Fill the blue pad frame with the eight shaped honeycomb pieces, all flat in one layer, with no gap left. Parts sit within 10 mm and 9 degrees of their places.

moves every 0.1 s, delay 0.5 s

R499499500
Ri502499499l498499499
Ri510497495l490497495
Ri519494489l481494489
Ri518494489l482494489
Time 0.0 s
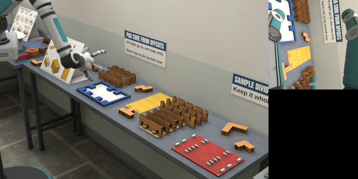C525 R446672705535537586593473474158t500410647i585472647m553573647r447573647l415472647e375563678

Ri516495489l484495489
Ri512496491l488496491
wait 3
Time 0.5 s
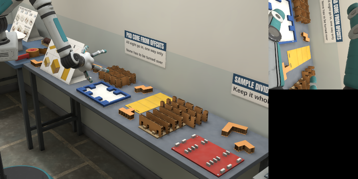C525 R446672705535537586593473474158t500410647i598468640m553573647r447573647l402468640e375563678

hold
hold
R498498501e497502502
Re495503503
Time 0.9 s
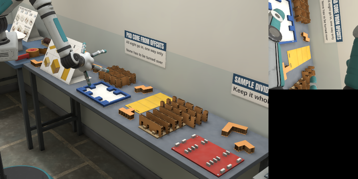C525 R446672705535537586593473474158t500410647i613463629m553573647r447573647l387463629e375563678

Re494504504
Re493505504
Re492507504
Re492507505
R499498500e491508505
Re490509505
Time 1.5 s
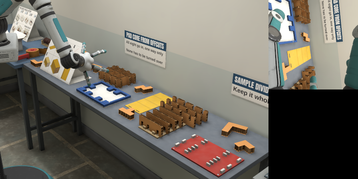C525 R446672705535537586593474474158t500410647i613463629m553573647r447573647l387463629e374564678

Re490510506
Re490510506
Re490510506
R499499500e490511505
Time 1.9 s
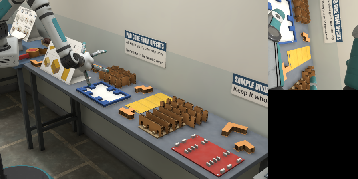C525 R446671705535537586593473474158t500410647i613463629m553573647r447573647l387463629e371566680

Re491511505
Re491510505
Re492509504
Re493508504
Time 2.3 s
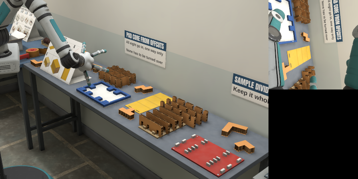C525 R446671705535538586593473474158t500410647i613463629m553573647r447573647l387463629e366570683

R498500500e495507503
Re496506502
R499500500
hold
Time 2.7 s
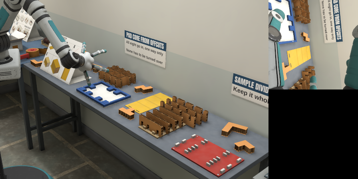C525 R446671705535538586593473474158t500410647i613463629m553573647r447573647l387463629e362575685

hold
hold
hold
B502502500
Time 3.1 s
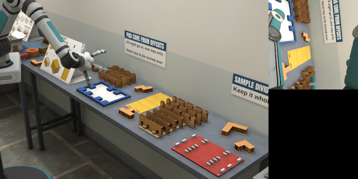C525 R446671705535538586593474474158t500410647i613463629m553573647r447573647l387463629e359578687

B508508500
B517518500
B527528500
B535536500
B539541501
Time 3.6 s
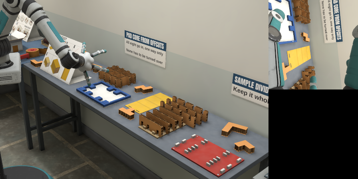C525 R446672705535537586593473474158t500410647i613463629m553573647r447573647l387463629e359578687

B541543501
B541543500
B539540500
B534535501
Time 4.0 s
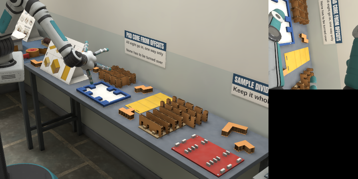C525 R450671713535537586593473474158t500410647i613463629m553573647r447573647l387463629e364578696

B528528501
B519520500
B509510500
hold
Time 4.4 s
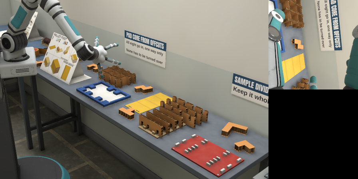C525 R462672737535537586593473474158t500410647i613463629m553573647r447573647l387463629e375578719

hold
hold
hold
hold
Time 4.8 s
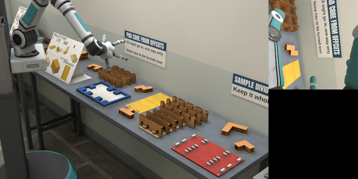C525 R471672754535538586593473474158t500410647i613463629m553573647r447573647l387463629e384578735

hold
hold
R499499500
R500501502499498500500t500504500m498497500r502497500
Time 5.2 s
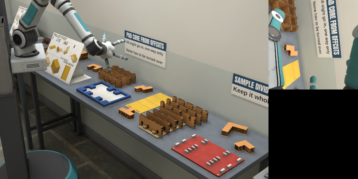C525 R470671753535537586593473474158t500410647i613463629m553573647r447573647l387463629e384578736

R501504504497496500500t500507500m496494500r504494500
R504509507494493501500t500510500m494492500r506492500
R506513510491490501500t500511500m494492500r506492500
R508516512489488500500t500509500m494492500r506492500
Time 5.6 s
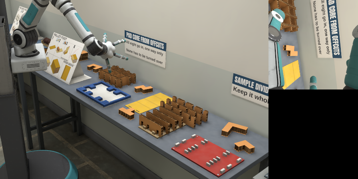C525 R471672754535537586593473474158t500410647i613463629m553573647r447573647l387463629e384578736

R509518513489487500500t500507500m494491500r506491500
R509518512488486500500t500505500m494491500r506491500
R509518512487486500500t500505500m494491500r506491500
R510518511487486499500t500506500m493491500r507491500
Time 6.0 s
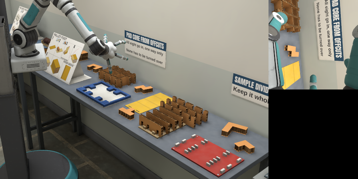C525 R472674756529542586594473481149t500417647i613463629m549567647r451567647l387463629e386580736

R512518511488486498500t500507500m493491500r507491500
R512518510488487498500t500508500m493491500r507491500
R512518510487487498500t500508500m493491500r507491500
R513518510487487497500t500508500m493491500r507491500
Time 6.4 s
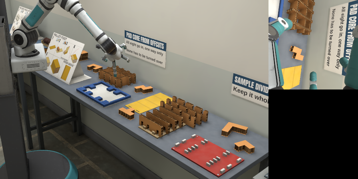C525 R476683761512556582596472505125t500428647i613463629m541556647r459556647l387463629e394584739

R515518510487487496500t500508500m493491500r507491500
R515518510487487496500t500508500m493490500r507490500
R516518510488487496500t500509500m493490500r507490500
R517519511488487495500t500510500m497495500r503495500
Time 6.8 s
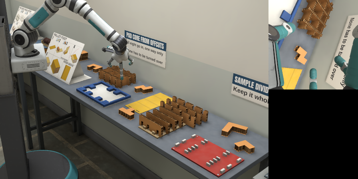C525 R481692766497571571591474531103t500436647i613463629m533546647r467546647l387463629e401590743

R518519511488487494500t500511500m497495500r503495500
R518518512488487494500t500512500
R519518513488488494500t500506499m499498499r501498499
R520519514488488493500t500501499i499500501m498498499r502498499l501500501
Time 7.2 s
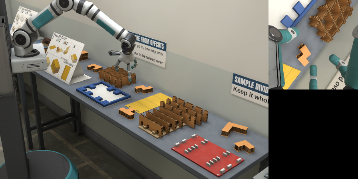C525 R487701770488584554581478554078t500446647i613463629m526535647r474535647l387463629e408596750

R520519515488487493500t500502500i500500499m499500500r501500500l500500499
R520520516489487493500t500501500
R521521517489488492500i499500500m500499500r500499500l501500500
R520520517490489492500t500501500
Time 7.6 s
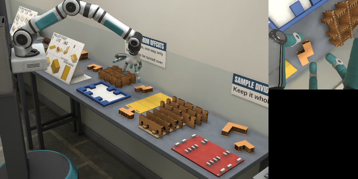C525 R496710774486593535567483573059t500459647i613463629m521529647r479529647l387463629e414604757

R517519516491490493500i501500499l499500499
R511515511494493495500
R506511506497496497500t500501500
R502505502499498498500
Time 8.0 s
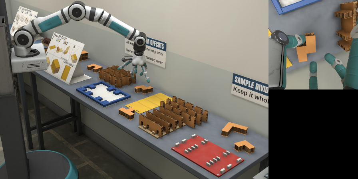C525 R505719780490598515550492586055t500462647i611464631m520528647r480528647l389464631e419613765

Rt500502500i507498493m500501500r500501500l493498493
Rt500502500
R499499500500500500500
Ri504499496l496499496
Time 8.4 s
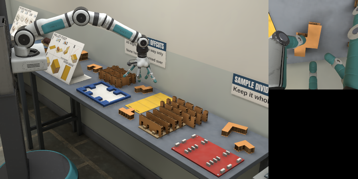C525 R513728787498600501536499593053t500463647i607465634m520527647r480527647l393465634e422622772

R499500499
R499501498i504499496l496499496
R498505497i504499496l496498496
R497512496
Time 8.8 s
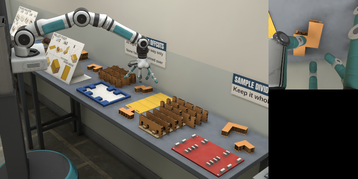C525 R514729787500600500534500594053t500465647i609465633m520527647r480527647l391465633e422623773

R497517496
R498520497
R499519498
R499514498
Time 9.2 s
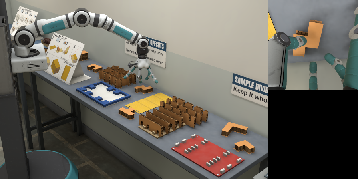C525 R514730787500600500534500594053t500465646i609465633m520528647r480528647l391465633e422624773

R499508499t500501500m499499500r501499500l498500498
R499503500t500505500m497496500r503496500
R499501500
Rt500505500m497496500r503496500
